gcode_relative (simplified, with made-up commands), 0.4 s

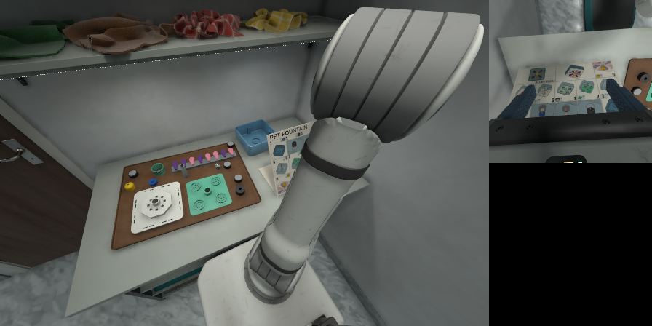R 271 -379 330, 0 0 -100, 1 100 0, 110. Base. Camera -5 117 706, 61 -28 -74, -41 -91 0

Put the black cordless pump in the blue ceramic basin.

G91 G1 X33.2 Y77.8 Z-26.1 A-0.1 B0.1 C-2.0 S70.0
M100 (base) 0.4 0.0 0.0
